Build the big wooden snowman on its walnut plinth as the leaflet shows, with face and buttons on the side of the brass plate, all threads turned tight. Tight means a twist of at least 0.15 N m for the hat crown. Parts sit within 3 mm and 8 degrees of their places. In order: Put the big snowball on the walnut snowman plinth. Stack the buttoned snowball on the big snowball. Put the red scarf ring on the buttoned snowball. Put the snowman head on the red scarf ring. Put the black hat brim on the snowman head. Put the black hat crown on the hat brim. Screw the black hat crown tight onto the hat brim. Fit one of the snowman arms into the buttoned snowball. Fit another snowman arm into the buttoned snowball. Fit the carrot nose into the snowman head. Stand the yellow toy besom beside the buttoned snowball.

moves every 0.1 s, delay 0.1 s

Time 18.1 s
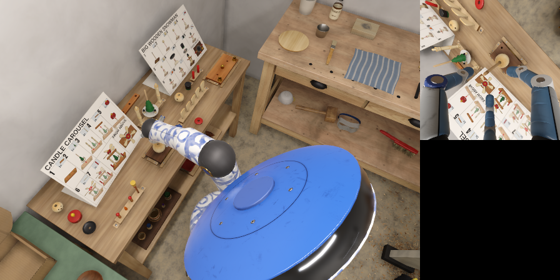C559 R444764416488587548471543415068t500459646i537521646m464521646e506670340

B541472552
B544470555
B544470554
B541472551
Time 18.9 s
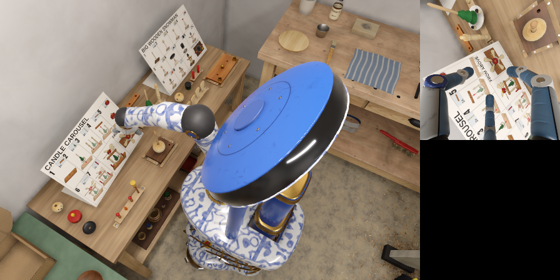C559 R410764424475587542497543410068t500459646i537521646m464521646e491671370

hold
hold
hold
hold
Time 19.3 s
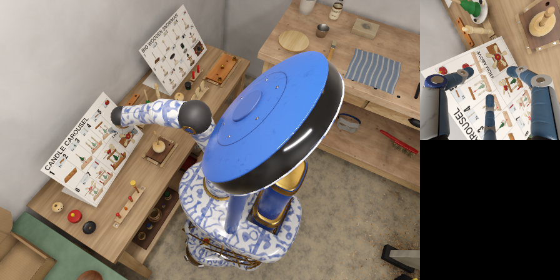C559 R408764423474587542499543410068t500459646i537521646m464521646e490670371

R502498505499502500500t500501500i499500500m501500500
R506494510499504500500t500504500i496498500m504498500
R514488523498509500500
R521482536496514500500i495497499m505497499
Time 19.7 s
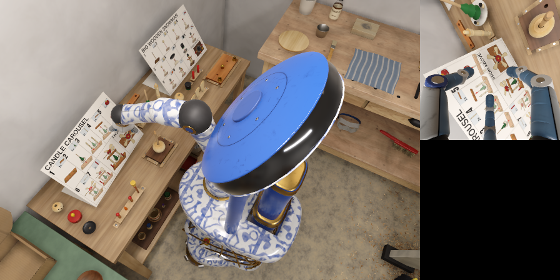C559 R409763426475587542497542409065t500460646i536521646m465520647e491670372

R525481545495517500500i499499500m501499500
R527483549496518500500t500503500i496498500m504498500
R529489550497519499500t500500501i500500501m499501501
R530494552497520499500m499501500
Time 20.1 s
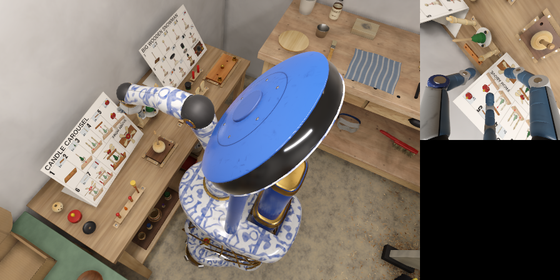C559 R419756444485590541475536410058t500463646i532518646m468518646e492670376

R530498553497520499500t500499500
R530500553498519499500e474511515
R529501552499519499500
R529503551500520499500
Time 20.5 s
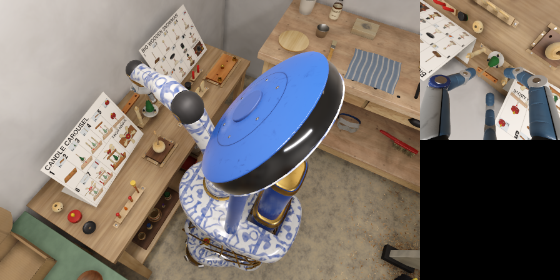C559 R432754467498592539450533420058t500463647i532518647m468519646e483674382

R528511549501520499500
R526521546501519499500
R524529543501519499500
R522535540502518499500
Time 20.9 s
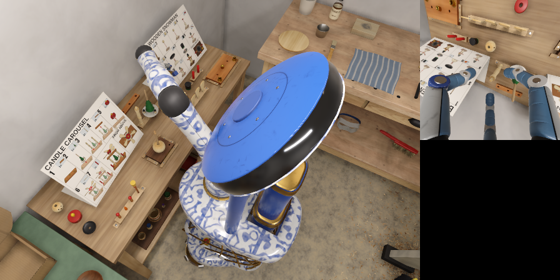C559 R446761490512592536427533440059t500463647i532518647m468519646e469684398

R518542532502514499500e477529527
R512548522502510500500
R506554511502505500500
R502558503
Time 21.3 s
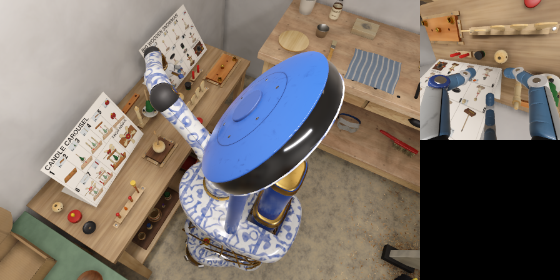C559 R453780503520592534417535456059t500463647i532518647m468519646e460696408

R500557499501500500500
R498551499
R498534499
R499517499e494509502
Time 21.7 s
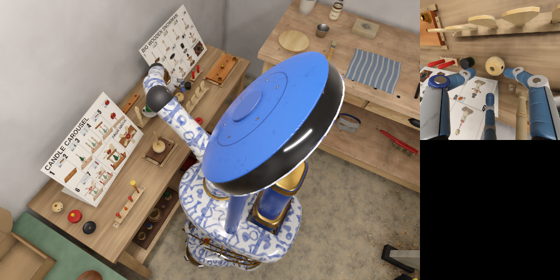C559 R453803503521591535417535457059t500463647i532518647m468519646e456705413

R500507498
R500504499
R500503500
hold
